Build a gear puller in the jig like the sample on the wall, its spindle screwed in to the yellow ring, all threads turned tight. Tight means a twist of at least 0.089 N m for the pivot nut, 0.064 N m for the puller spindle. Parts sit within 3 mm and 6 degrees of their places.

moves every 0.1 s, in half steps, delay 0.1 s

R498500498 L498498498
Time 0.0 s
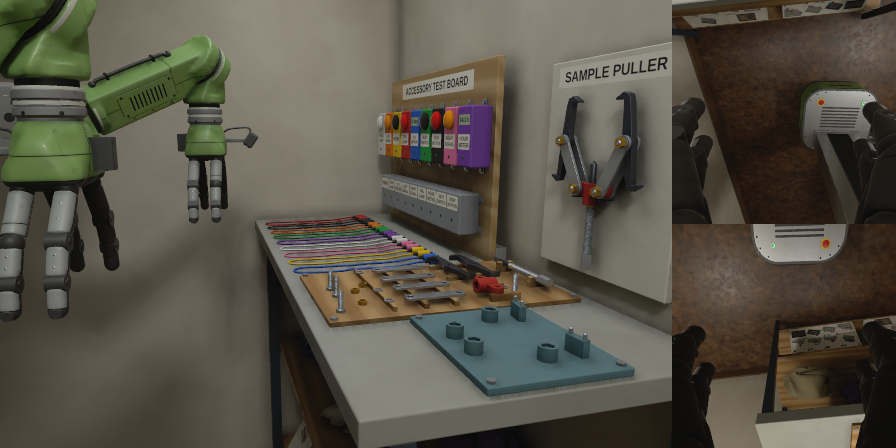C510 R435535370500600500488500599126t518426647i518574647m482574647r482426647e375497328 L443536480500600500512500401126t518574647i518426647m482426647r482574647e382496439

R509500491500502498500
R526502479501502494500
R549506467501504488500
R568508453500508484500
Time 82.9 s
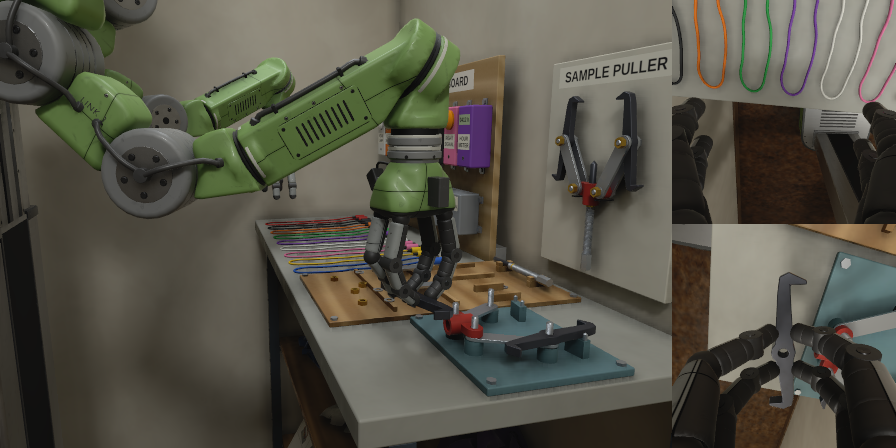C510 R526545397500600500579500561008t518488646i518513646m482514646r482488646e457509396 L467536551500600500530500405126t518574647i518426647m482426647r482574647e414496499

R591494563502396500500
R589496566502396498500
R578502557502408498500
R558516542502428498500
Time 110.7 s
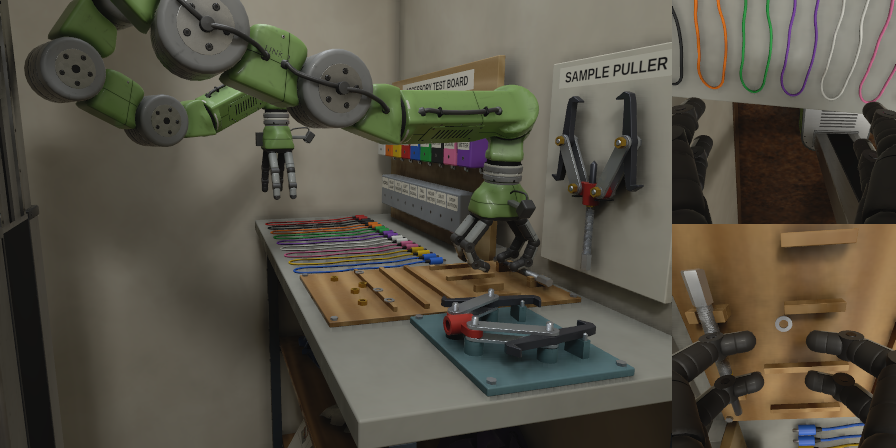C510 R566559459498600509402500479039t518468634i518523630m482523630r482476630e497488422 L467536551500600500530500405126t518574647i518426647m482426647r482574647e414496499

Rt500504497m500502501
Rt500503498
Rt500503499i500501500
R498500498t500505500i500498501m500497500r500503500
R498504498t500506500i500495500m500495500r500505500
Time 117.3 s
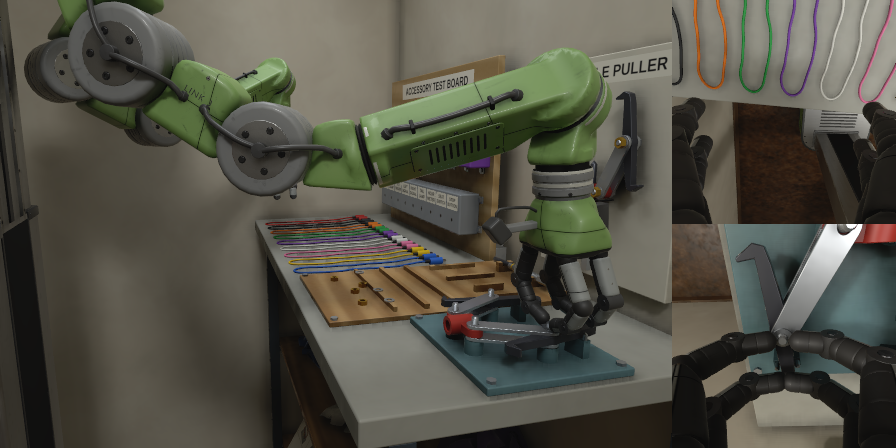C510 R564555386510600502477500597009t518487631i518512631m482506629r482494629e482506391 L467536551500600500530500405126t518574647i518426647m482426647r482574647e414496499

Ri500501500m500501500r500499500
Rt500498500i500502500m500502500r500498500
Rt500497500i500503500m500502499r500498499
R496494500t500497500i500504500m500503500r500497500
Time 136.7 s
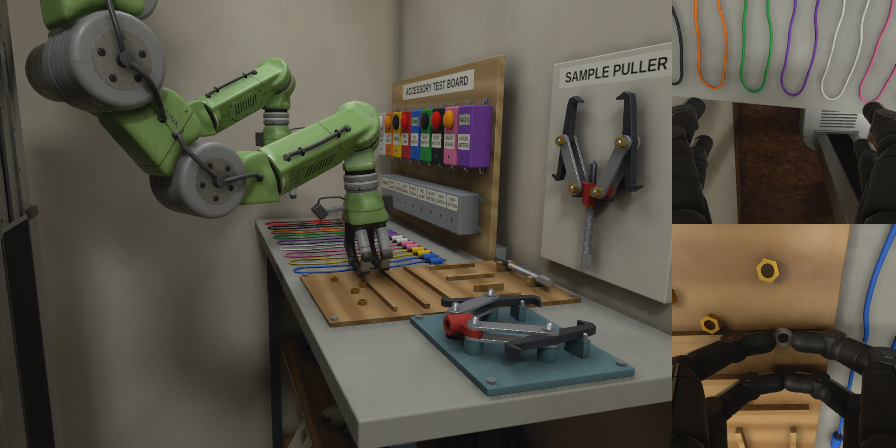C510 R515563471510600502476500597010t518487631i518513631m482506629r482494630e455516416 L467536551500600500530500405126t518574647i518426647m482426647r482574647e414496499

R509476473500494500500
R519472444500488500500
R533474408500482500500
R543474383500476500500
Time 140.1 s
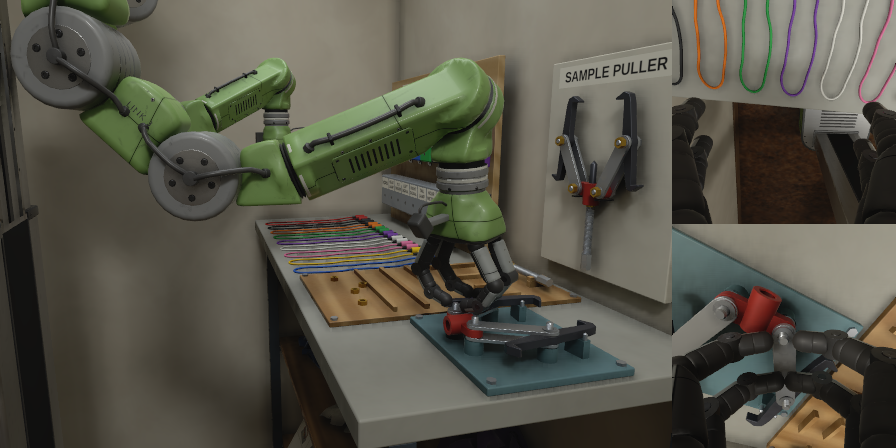C510 R540555404507599507434500575017t518483631i518516631m482510630r482490630e461513397 L467536551500600500530500405126t518574647i518426647m482426647r482574647e414496499

R487464509498474500500i500502500r500492501
R474474521496446498500
R463494528492422499500
R455508533492408501500
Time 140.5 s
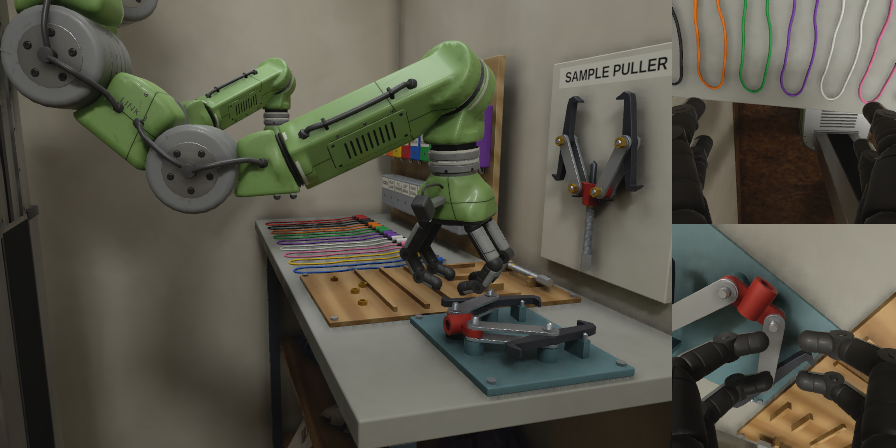C510 R536551408506600505412503547020t518482631i518518631m482517630r482482631e458511398 L467536551500600500530500405126t518574647i518426647m482426647r482574647e414496499

R455508535494406503500
R457510534494406503500
R457510534494406503500
R457510534496404502500
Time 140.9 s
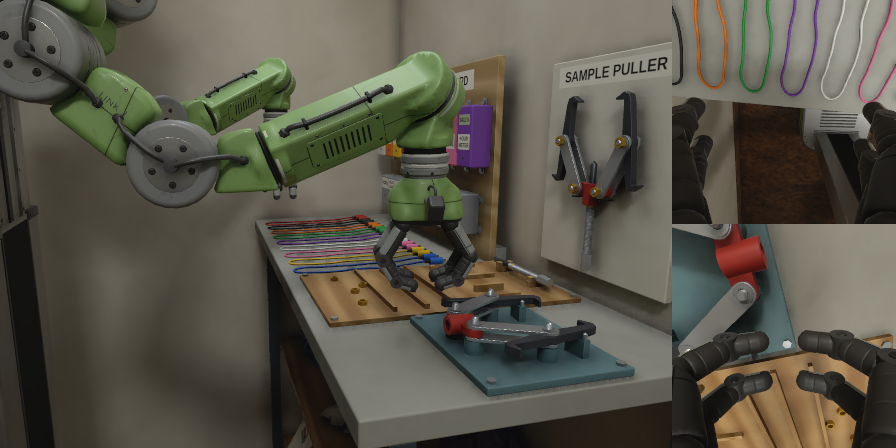C510 R527553415501600503402502482020t518482631i518518631m482518630r482482631e453509399 L467536551500600500530500405126t518574647i518426647m482426647r482574647e414496499

R455508535498404502500
R455508535500406504500
R455508533500406504500
R457510532500404504500
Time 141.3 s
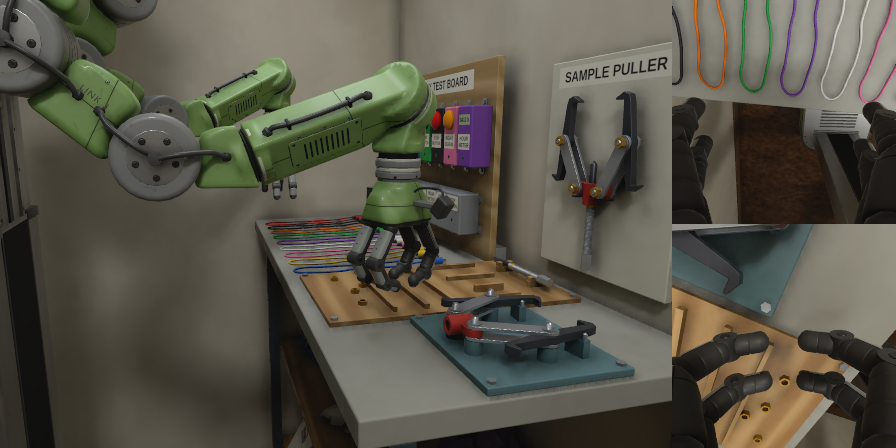C510 R518555423498600501435500424020t518482631i518518631m482518630r482482631e447507399 L467536551500600500530500405126t518574647i518426647m482426647r482574647e414496499

R457510532500406504500
R457510534501406506500
R457510532503408506500
R465512528505422506500
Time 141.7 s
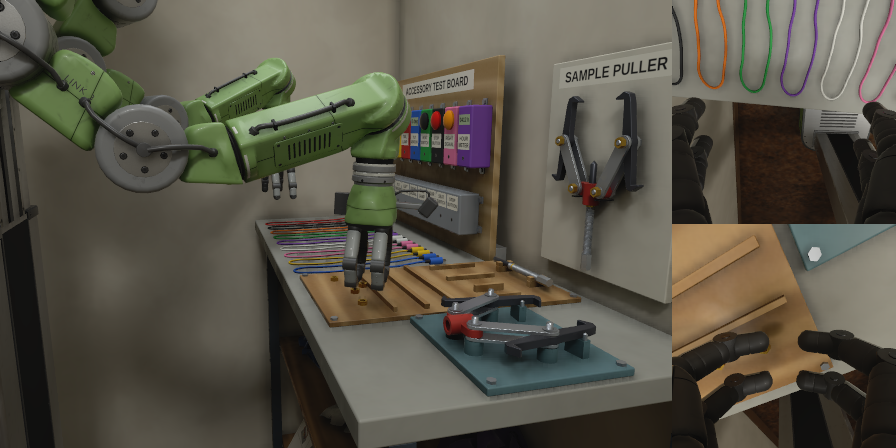C510 R509557430494600499497498400020t518482631i518518631m482518630r482482631e443505399 L467536551500600500530500405126t518574647i518426647m482426647r482574647e414496499

R472514521505442506500
R485510510502468504500
hold
hold
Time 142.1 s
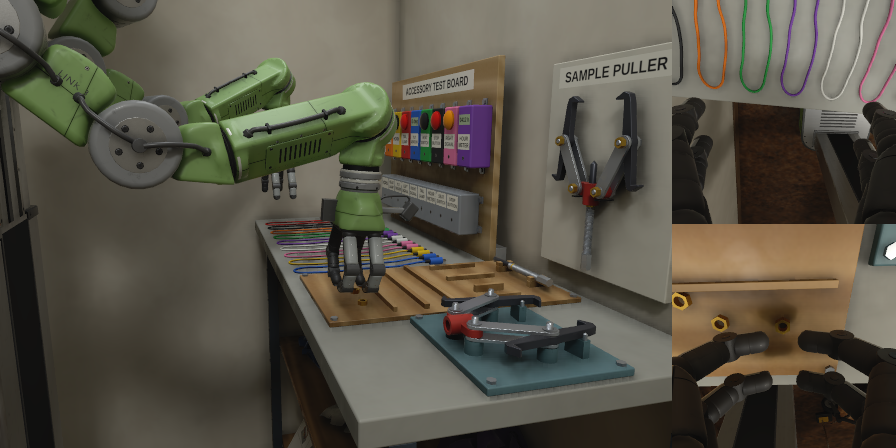C510 R506559432492600498524500403020t518482631i518518631m482518630r482482631e442504399 L467536551500600500530500405126t518574647i518426647m482426647r482574647e414496499

R498510500
R498520500500500498500
R498524500
R498522498
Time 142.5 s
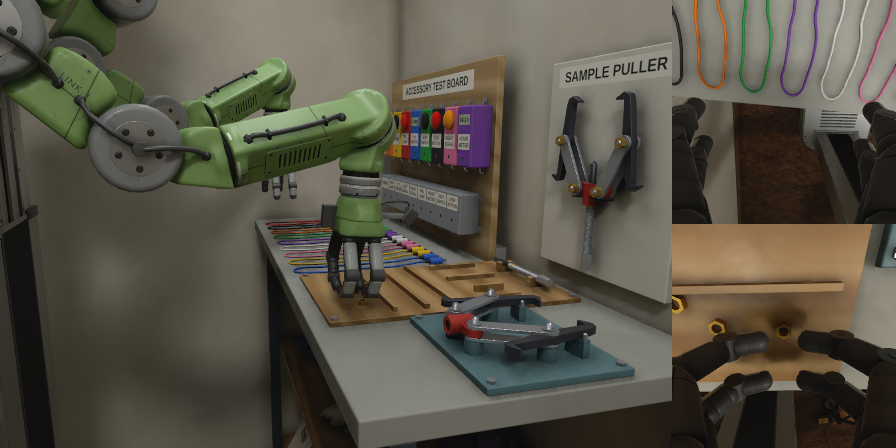C510 R506562433492600498524500403020t518482631i518518631m482518630r482482631e442506399 L467536551500600500530500405126t518574647i518426647m482426647r482574647e414496499

R498520498
R498514498
R500508498500500500500
hold
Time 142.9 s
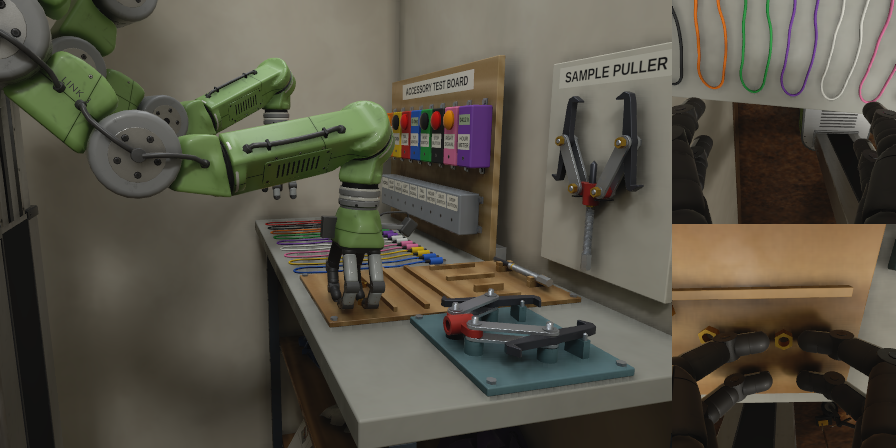C510 R506565433493600498524500403020t518482630i518518630m482518630r482482631e442507399 L467536551500600500530500405126t518574647i518426647m482426647r482574647e414496499

R498502498
hold
Rt500503500i500497500m500497500r500503500
Rt500505500i500495500m500495500r500505500
Rt500505500r500505500
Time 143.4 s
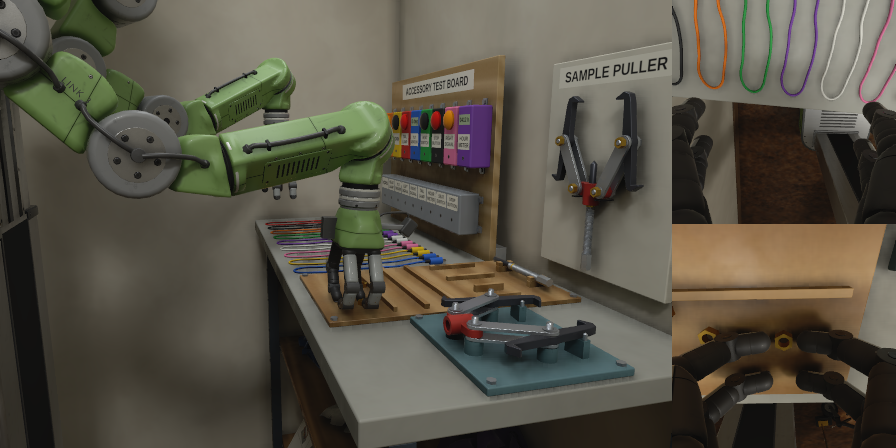C510 R506566433493600498524500403014t518485630i518516630m482515631r482485631e442507399 L467536551500600500530500405126t518574647i518426647m482426647r482574647e414496499

Ri500496501m500495500r500505500
Rt500503501i500496501m500495500r500505500
Rt500497500i500501500m500495500r500505500
Rt500497500m500495500r500505500
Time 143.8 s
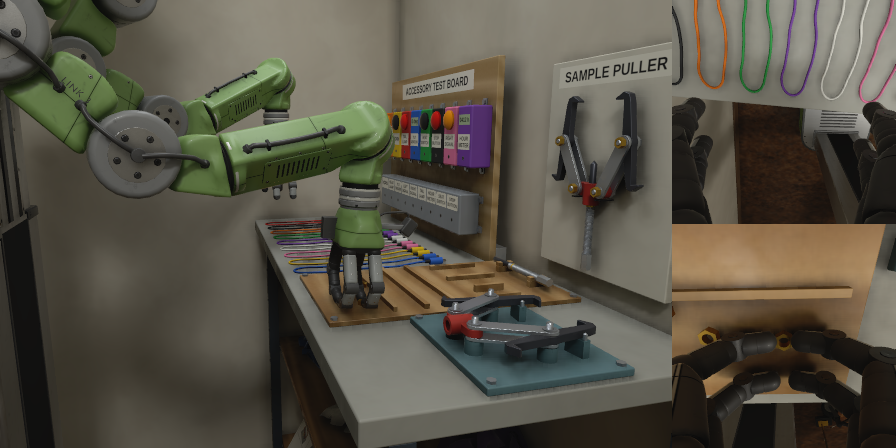C510 R506565432493600498524500403010t518487631i518513631m482509631r482491631e442507399 L467536551500600500530500405126t518574647i518426647m482426647r482574647e414496499

Rm500495500r500505500
Rt500502500i500498500m500499499r500502499
Rt500504499i500494498m500496497r500504497
R498500498t500505499r500504496
R498492498i500494498r500504497
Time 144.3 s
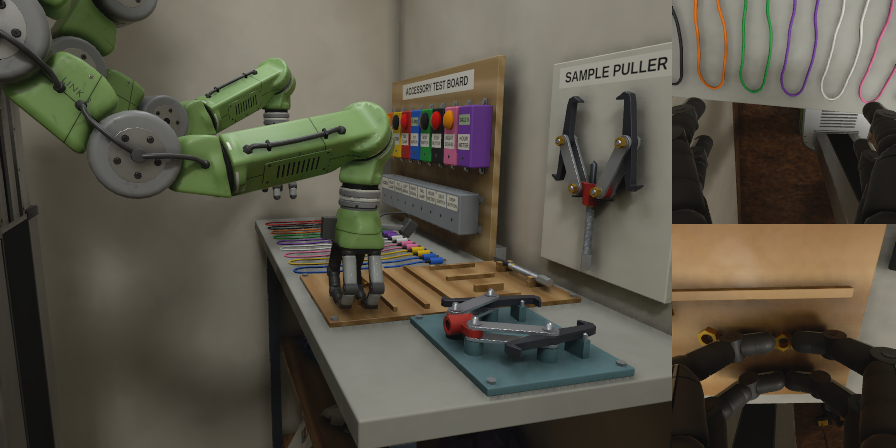C510 R506566432493600498524500403009t518487630i518512630m482507630r482494630e442507399 L467536551500600500530500405126t518574647i518426647m482426647r482574647e414496499

R500480498m500496498
R502458498r500504498
R505442493
R525440471
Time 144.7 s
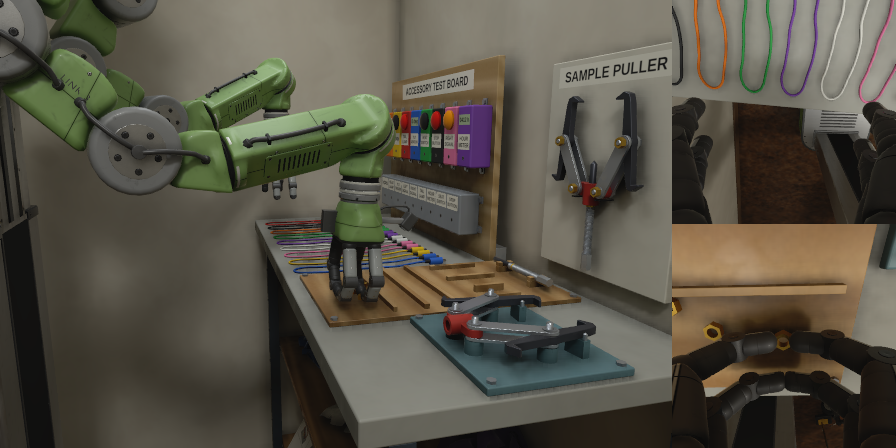C510 R506560432492600498524500403008t518488630i518512630m482506630r482494630e442504399 L467536551500600500530500405126t518574647i518426647m482426647r482574647e414496499

R553448445
R575466422
R586482413
R590490409
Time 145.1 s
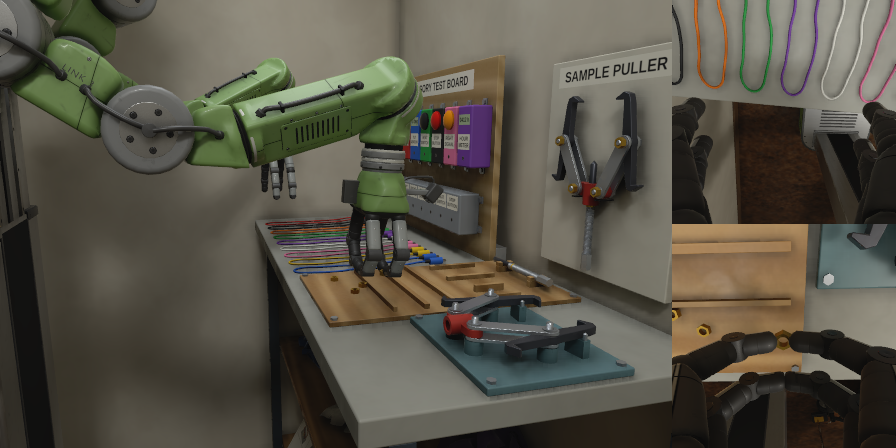C510 R518551421492600498524500403008t518488630i518512630m482506630r482494630e451499400 L467536551500600500530500405126t518574647i518426647m482426647r482574647e414496499

R591490407
R591490407
R589492407
R590492409
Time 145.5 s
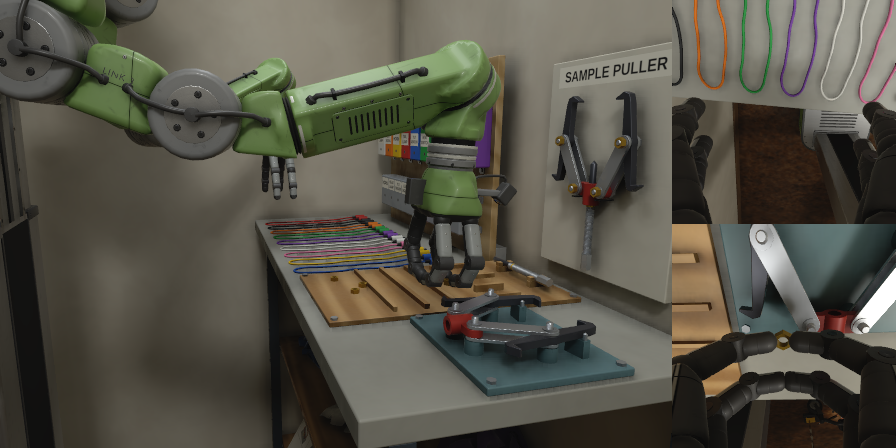C510 R537549402491600499524501403008t518488630i518512630m482506630r482494630e468495397 L467536551500600500530500405126t518574647i518426647m482426647r482574647e414496499

R588494413
R571508429
R547520451
R522518476
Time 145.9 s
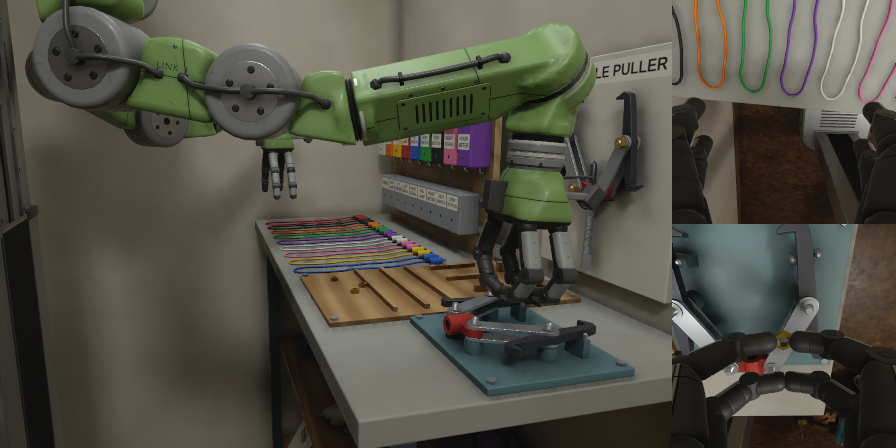C510 R553550386491600499524501403008t518488630i518512630m482506630r482494630e482491392 L467536551500600500530500405126t518574647i518426647m482426647r482574647e414496499

R505506493
hold
R498498502500502498500
hold
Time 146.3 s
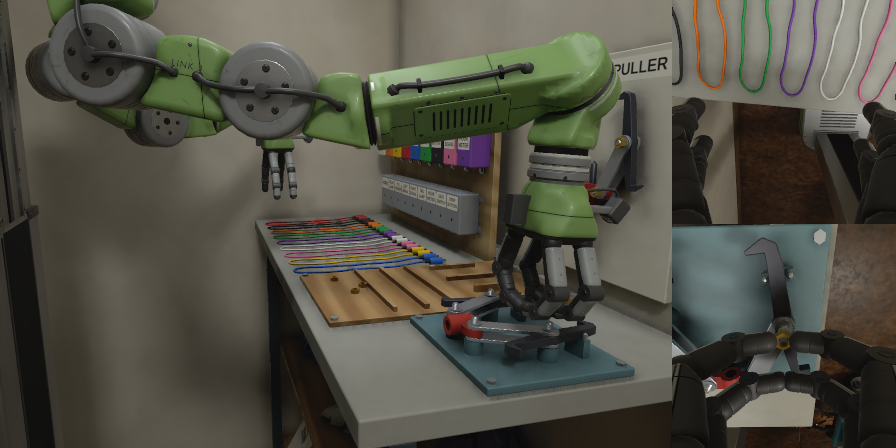C510 R555551384492600498524500403008t518488630i518512630m482506630r482494630e483491391 L467536551500600500530500405126t518574647i518426647m482426647r482574647e414496499

hold
hold
hold
R496498500
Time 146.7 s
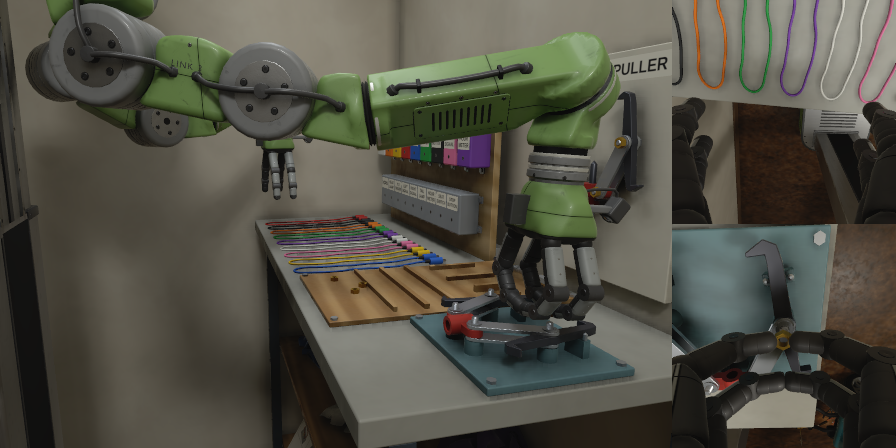C510 R555552384492600498523500403008t518488630i518512630m482506630r482494630e483491391 L467536551500600500530500405126t518574647i518426647m482426647r482574647e414496499

hold
hold
hold
R498506500
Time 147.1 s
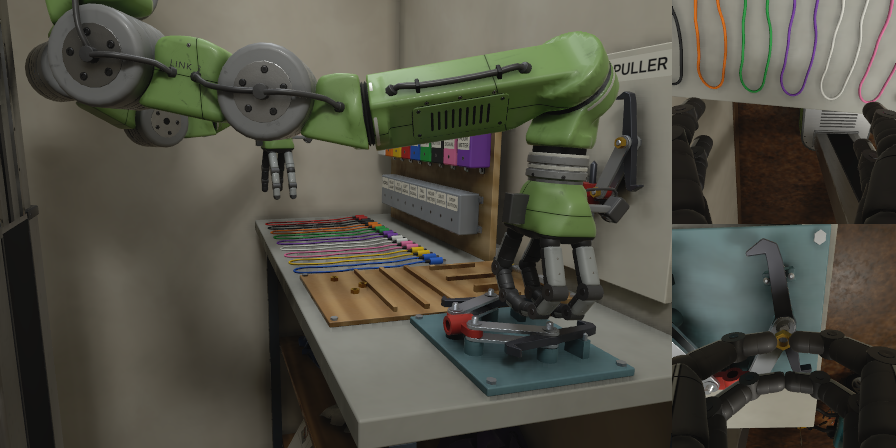C510 R555552384492600498523500403008t518488630i518512630m482506630r482494630e483491391 L467536551500600500530500405126t518574647i518426647m482426647r482574647e414496499

R500510500
R500510500
R498506500
R496504500500512500500
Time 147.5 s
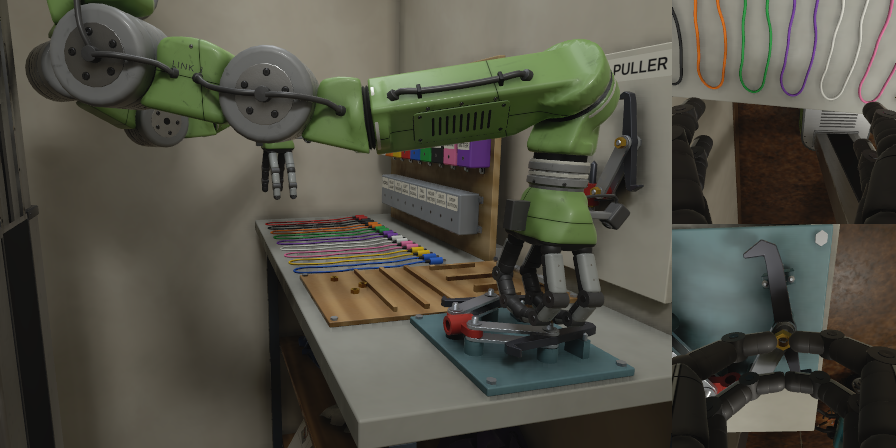C510 R555553384492600498523500403007t518488630i518512630m482506630r482494630e483492391 L467536551500600500530500405126t518574647i518426647m482426647r482574647e414496499

R496502504500532500500
R499502510500568500500
R499502514500602500500
R501502514500620500500
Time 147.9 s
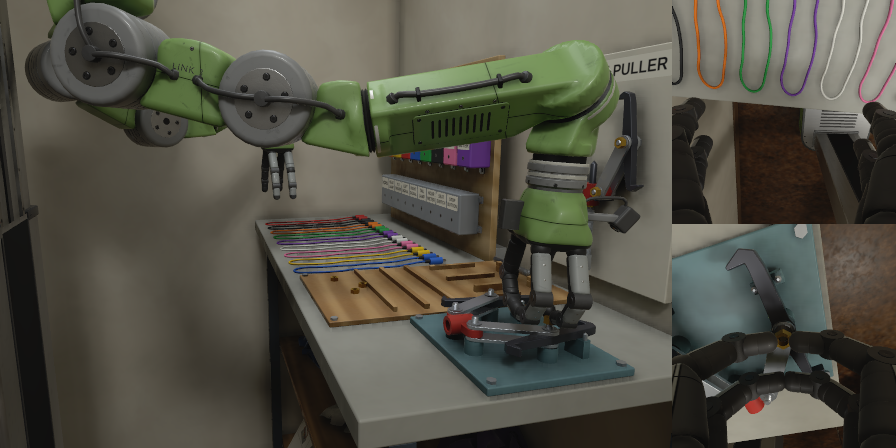C510 R555554386493600501480500402007t518488630i518512630m482506630r482494630e483494391 L467536551500600500530500405126t518574647i518426647m482426647r482574647e414496499

R505502514500626502500e502510498 Le502502502
R507502511500626502500
R509502509500626500500
R513502507500624500500
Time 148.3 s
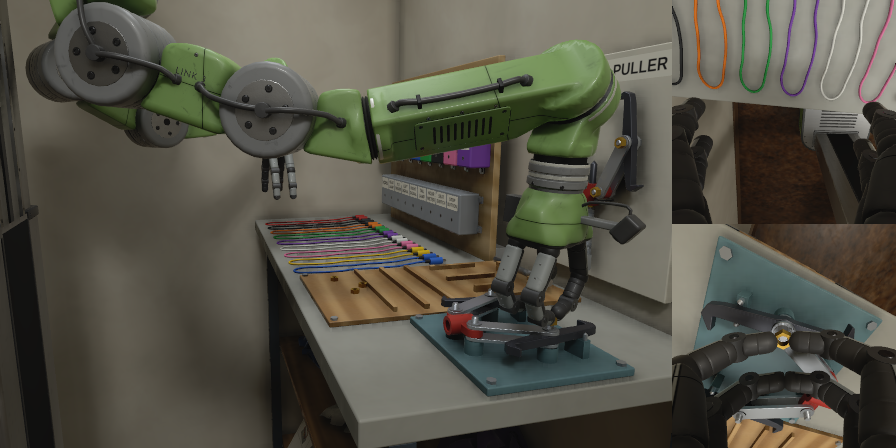C510 R557554388496600507412500453007t518488630i518512630m482506630r482494630e483497391 L467536551500600500530500405126t518574647i518426647m482426647r482574647e414497499

R514502503500626500500
R514502499500626500500
R514502497500624500500
R511502493502624500500
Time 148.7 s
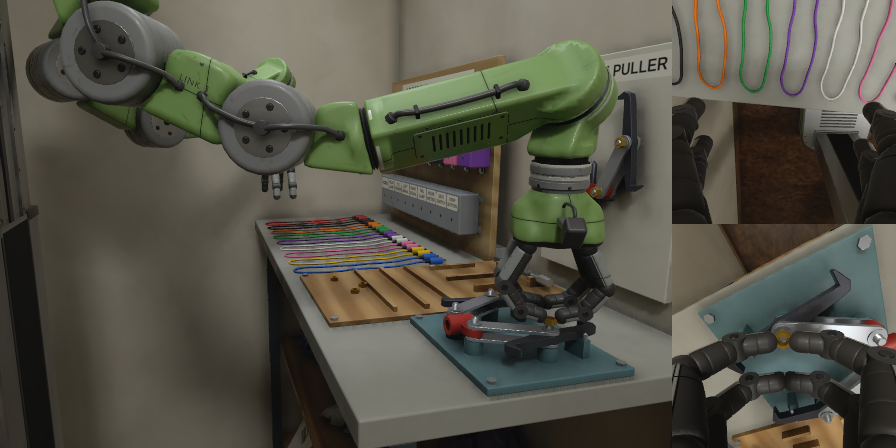C510 R561554389503600507408500538007t518488630i518512630m482506630r482494630e483501391 L467536551500600500530500405126t518574647i518426647m482426647r482574647e414497499

R509502489500626500500
R507502485500626500500
R505502485500626500500
R500502484500624500500
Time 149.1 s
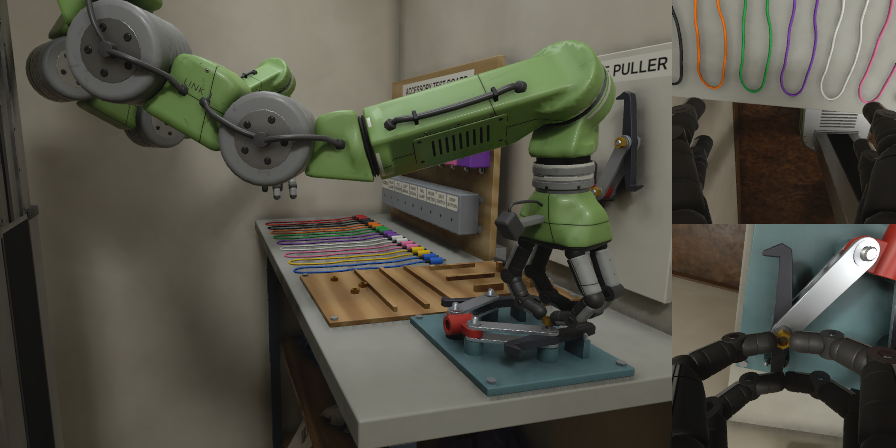C510 R563554386507600502471500596007t518488630i518512630m482506630r482494630e482504391 L467536551500600500530500405126t518574647i518426647m482426647r482574647e414497499

R498502484500624500500
R494502484500626500500
R490502485500626500500
R487502487500624500500
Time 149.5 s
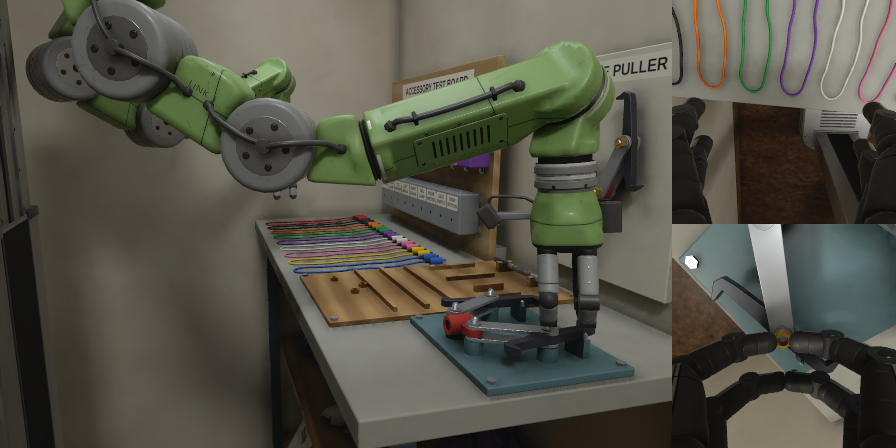C510 R563554383506600496556500583007t518488630i518512630m482506630r482494630e483505391 L467536551500600500530500405126t518574647i518426647m482426647r482574647e414497499

R485502489498624500500
R483502494498626500500
R482502496500624500500
R480502500500624500500
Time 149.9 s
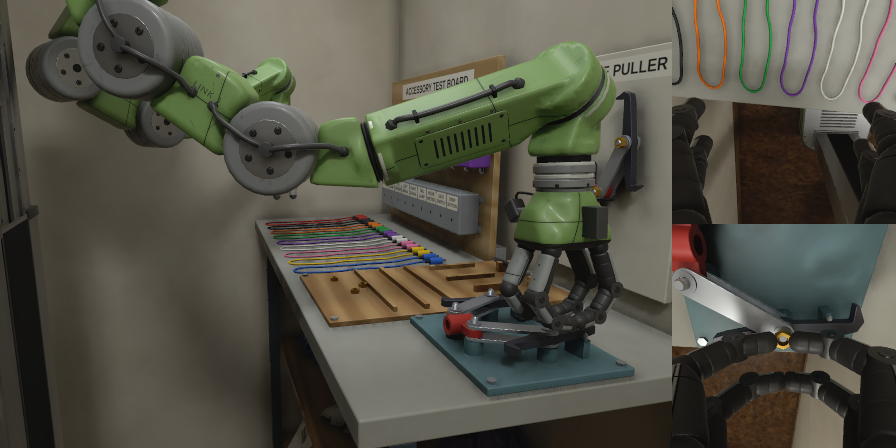C510 R560554381501600492599500510007t518488630i518512630m482506630r482494630e483506391 L467536551500600500530500405126t518574647i518426647m482426647r482574647e414497499

R480502502500624500500
R482502506498626500500
R485502508500618500500
R491502507500576502500
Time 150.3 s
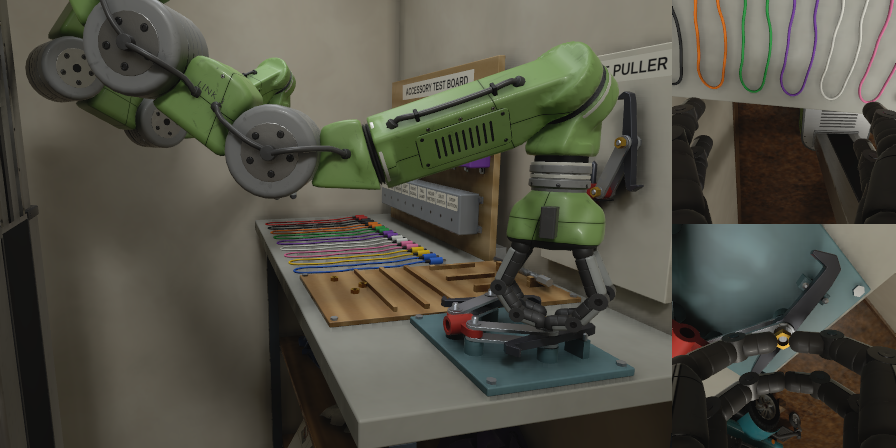C510 R556554382495600494572500431007t518488630i518512630m482506630r482494630e484506391 L467536551500600500530500405126t518574647i518426647m482426647r482574647e414497499

R494502503500530502500
hold
hold
R498502500500498500500i500496499r500503499
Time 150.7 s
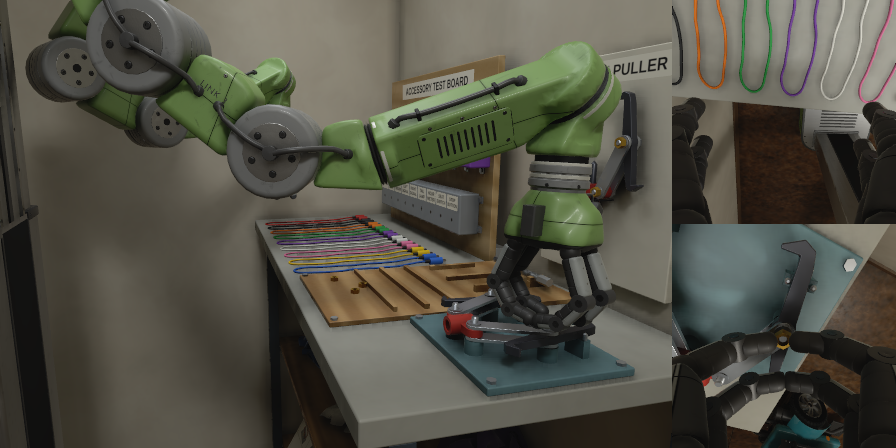C510 R556554382494600495562500422007t518488630i518512630m482506630r482494630e484506391 L467536551500600500530500405126t518574647i518426647m482426647r482574647e414497499

R498502498500488500500t500501500i500499500m500499500r500501500
R504502496500446500500t500499500i500501500m500501500r500499500
R509502491500404500500t500498500
R511502493500382500500t500498500i500502500m500502499r500498499
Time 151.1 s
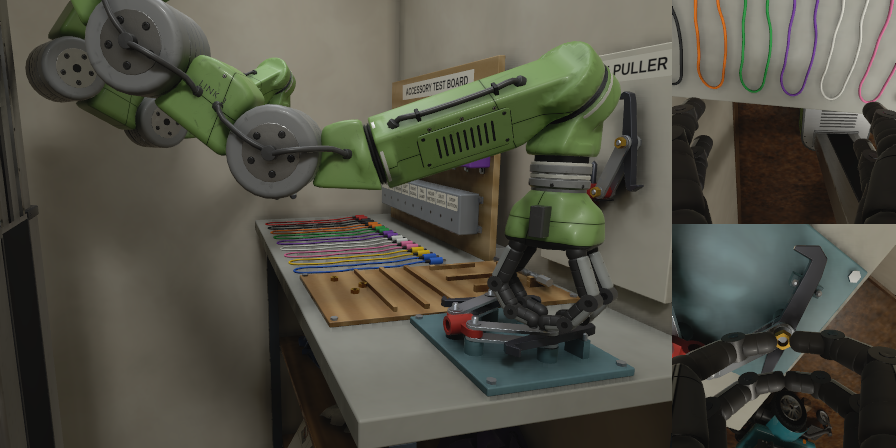C510 R557554381496600494585500447010t518487630i518513630m482507630r482493630e484506391 L467536551500600500530500405126t518574647i518426647m482426647r482574647e414497499

R514498495500376500500t500497500i500503500m500503500r500497500
R516498498500376500500t500497500i500504500m500503500r500497500
R516498500500378500500t500497500i500502500
R513498507500378500500t500500501i500499500m500505500r500495500
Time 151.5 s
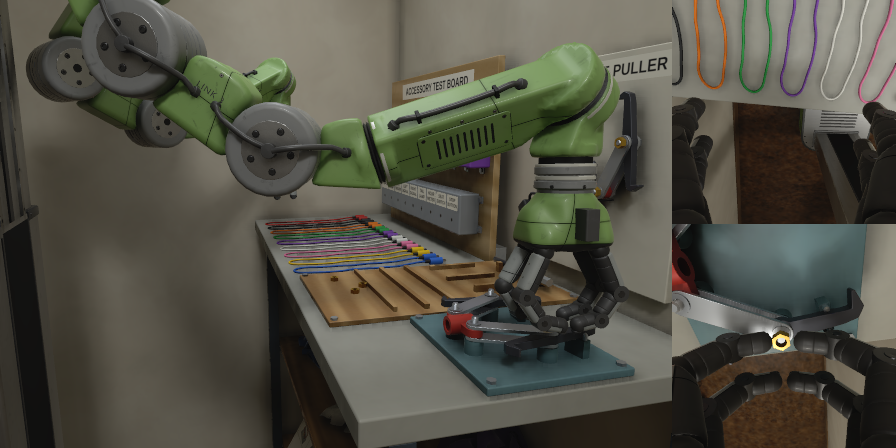C510 R561554381502600493595501532017t518483630i518516630m482510630r482490630e484505391 L467536551500600500530500405126t518574647i518426647m482426647r482574647e414497499

R511496509502378498500t500501500i500499500
R509498513502378500500
R508498515500378500500t500501500m500502501r500498501
R504500516500376500500
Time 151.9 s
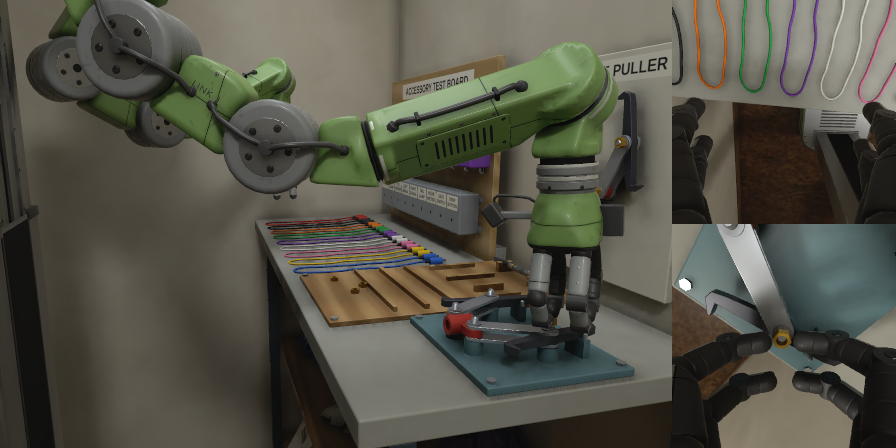C510 R563554383506600497537500593015t518484630i518515630m482515630r482486630e483505391 L467536551500600500530500405126t518574647i518426647m482426647r482574647e414497499

R500498516500378500500
R496498517500378500500
R492496517500376500500
R487498515500376500500
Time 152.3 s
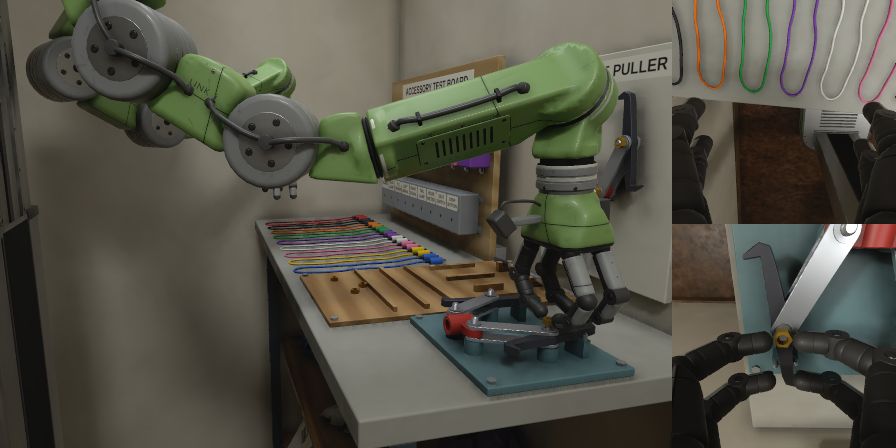C510 R563554387506600503452500588014t518485631i518515630m482515631r482485631e483503391 L467536551500600500530500405126t518574647i518426647m482426647r482574647e414497499

R485498514500378500500i500500501
R483498510502378500500
R480498506502378500500
R480498502500378500500
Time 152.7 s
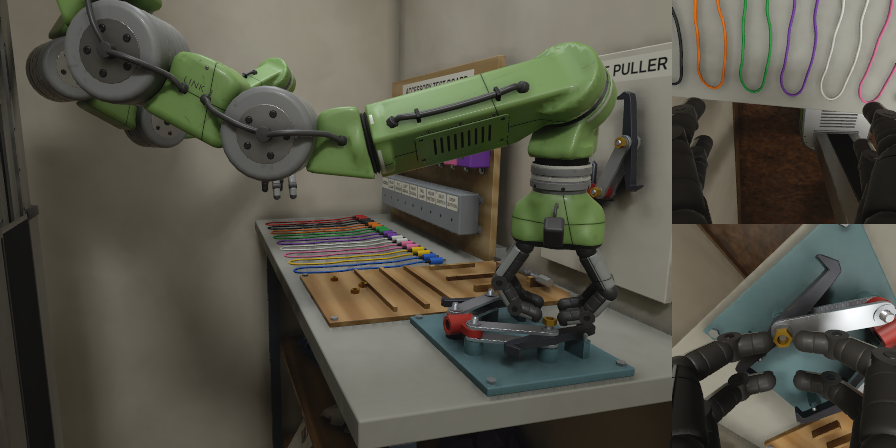C510 R560554389501600507402500520014t518485631i518515631m482515631r482485631e483501391 L467536551500600500530500405126t518574647i518426647m482426647r482574647e414497499

R480500498500376500500
R482498496500376500500
R483498492500376500500
R485498487500378500500
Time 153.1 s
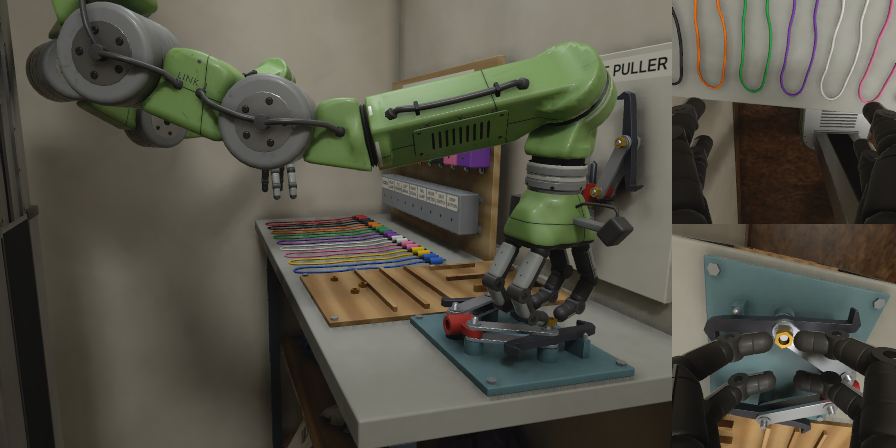C510 R556554388495600505422500438014t518485631i518515631m482515631r482485631e482498391 L467536551500600500530500405126t518574647i518426647m482426647r482574647e414497499

R486498485500386500500
R491498491500426500500
R496498496500470500500
hold
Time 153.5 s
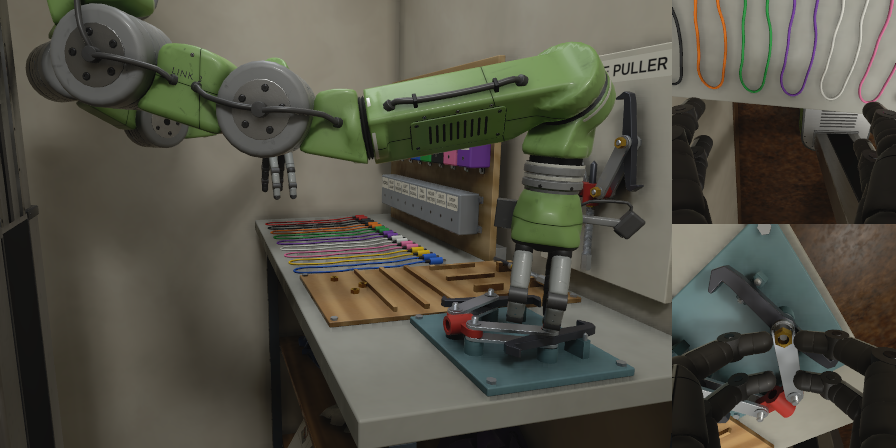C510 R555554386493600502466500406014t518485631i518515631m482515631r482485631e482495391 L467536551500600500530500405126t518574647i518426647m482426647r482574647e414497499

hold
R498500500500502500500t500503500i500497500m500497500r500503500
R498500500500506500500t500502499i500497498m500497498r500503498
R498498502500512500500t500508495i500488493m500488493r500512493
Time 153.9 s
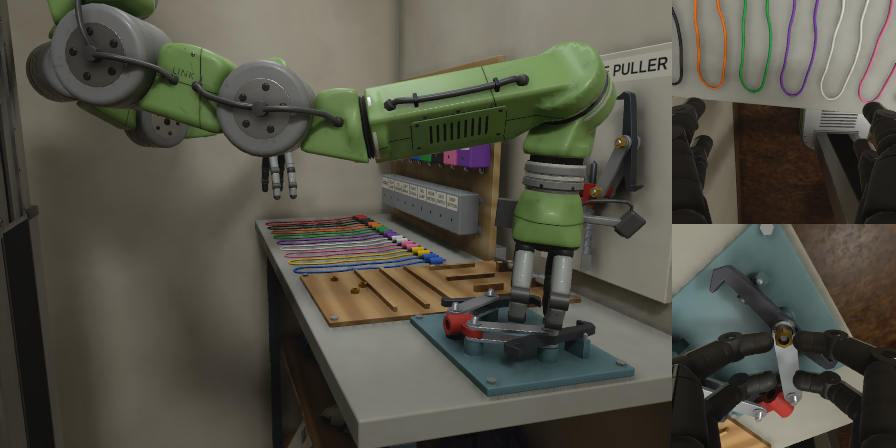C510 R555554386493600502465500406011t518487630i518513631m482513630r482487630e482496391 L467536551500600500530500405126t518574647i518426647m482426647r482574647e414497499

R498498504500526500500t500503500i500497500m500497500r500503500
R503498508500560500500t500502500i500496499m500498500r500502500
R507500511500596500500t500502499i500495498m500500501r500500501
R511500511500616500500t500504498i500492497m500496499r500504499
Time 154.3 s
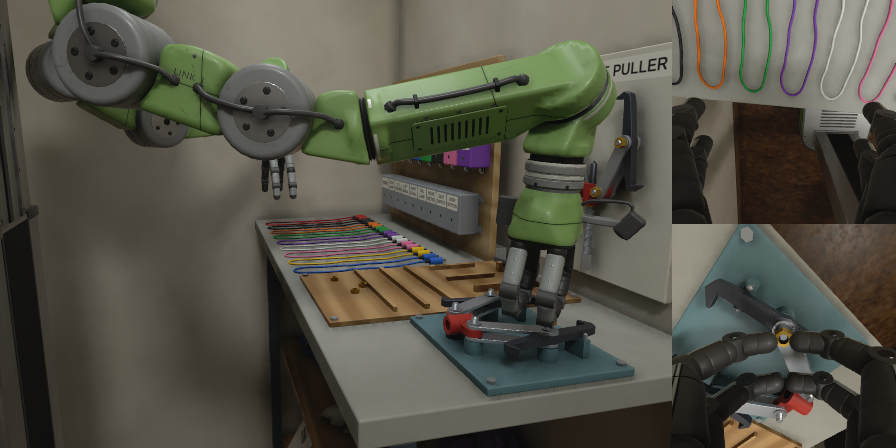C510 R556554388495600505431500428008t518488630i518512630m482508628r482492629e483497391 L467536551500600500530500405126t518574647i518426647m482426647r482574647e414497499

R513500509500622500500t500505498i500491496m500496498r500505498
R515500505500622498500t500506498i500490496m500495498r500505498
R514500503500620500500t500507497i500489495m500495498r500505498
R516502498500620500500t500507496i500488494m500494497r500505497
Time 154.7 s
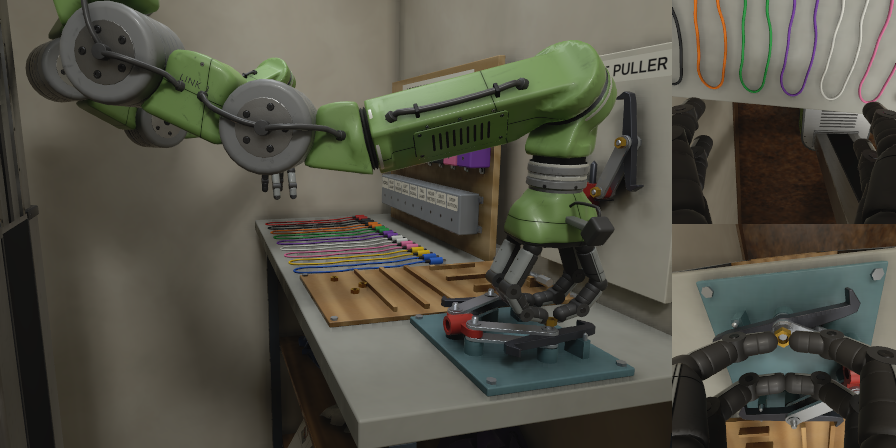C510 R559554389500600507400500505007t518488631i518512631m482506628r482494628e483501391 L467536551500600500530500405126t518574647i518426647m482426647r482574647e414497499

R516502494500622500500t500506497i500491495m500497498r500503498
R513502491500622500500t500504497i500493496m500499499r500501499
R511502487500622500500t500503498i500494497m500500501r500500501
R507502485500620500500t500503499i500495498m500501501r500499501
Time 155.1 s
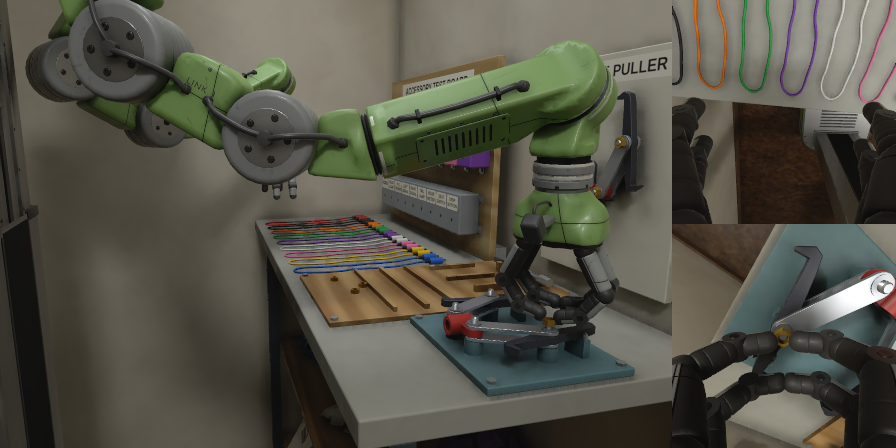C510 R563554388505600504439500579007t518488630i518511631m482507628r482493629e483503391 L467536551500600500530500405126t518574647i518426647m482426647r482574647e414497499

R504502483500620500500t500503499i500496498
R500502482500622500500m500501500
R496502482500622500500t500502499
R492502483500622500500
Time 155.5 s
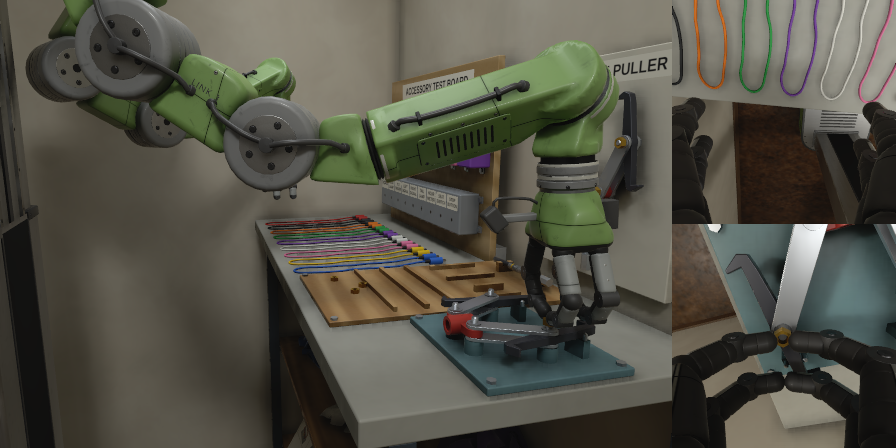C510 R564554384507600499520500598007t518488630i518512631m482508629r482493629e484505391 L467536551500600500530500405126t518574647i518426647m482426647r482574647e414497499

R488502483500622500500t500503499
R486502485498620500500i500495498m500499499r500501499
R483502488498620500500m500498499
R481502492500620500500
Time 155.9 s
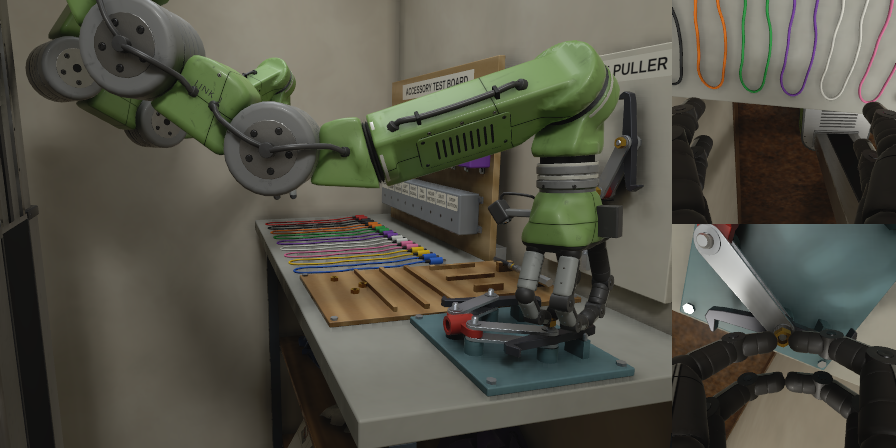C510 R561554381503600494587500549007t518488630i518511631m482508629r482493629e484506391 L467536551500600500530500405126t518574647i518426647m482426647r482574647e414497499

R480502496500622500500
R480502500500622500500
R480502504500620500500
R480502506500620502500
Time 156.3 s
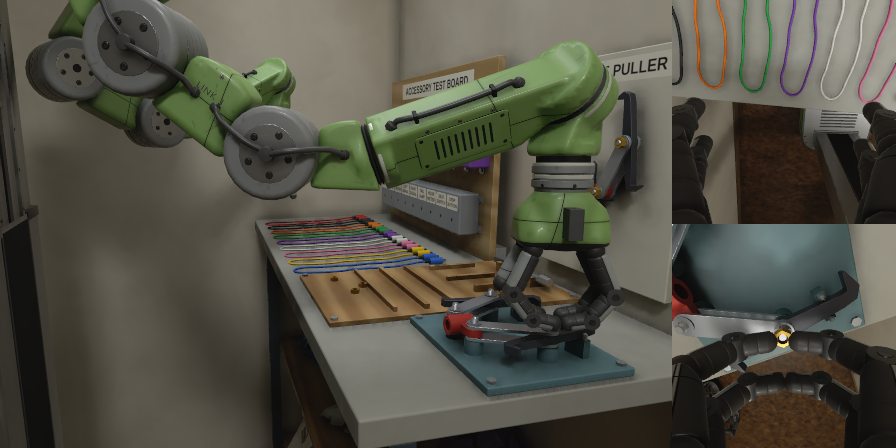C510 R558554381498600494594499466007t518488630i518511631m482507629r482493629e483507391 L467536551500600500530500405126t518574647i518426647m482426647r482574647e414497499

R483502510500614502500
R489502507498574502500
R494502503498530500500
hold
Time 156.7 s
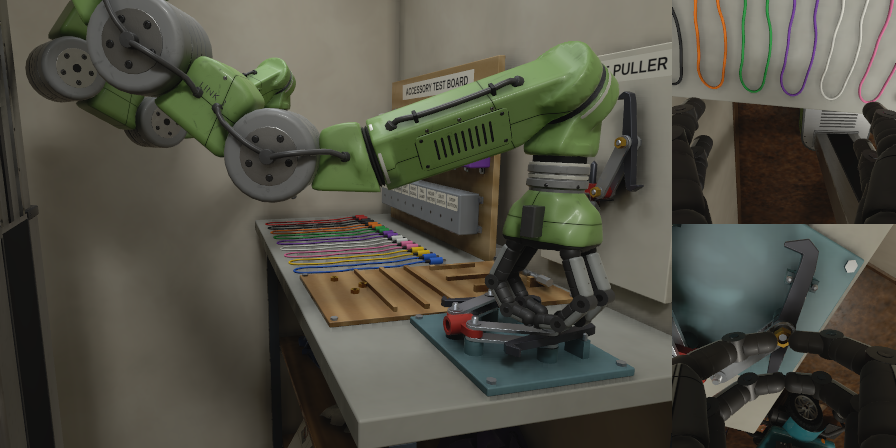C510 R556554382495600495563500422007t518488630i518512631m482507629r482493629e484507391 L467536551500600500530500405126t518574647i518426647m482426647r482574647e414497499

hold
R498502500500496502500t500502499i500496498m500500501
R498502498500486502500t500501500i500499500m500500501
R504502496500446500500t500499500i500501500m500501500r500499500
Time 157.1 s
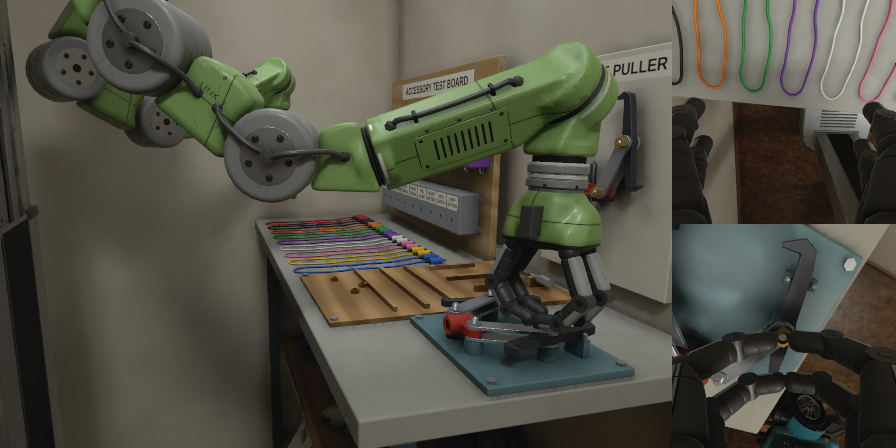C510 R556554382495600495565500424007t518488630i518512630m482508629r482493629e484507391 L467536551500600500530500405126t518574647i518426647m482426647r482574647e414497499

R509502491500404500500t500498500m500501499r500498500
R511500493500380500500t500497500i500502500m500502499r500497500
R514500495500376500500t500497500i500503500m500503500r500497500
R516498498500376500500i500503500m500503500r500497500
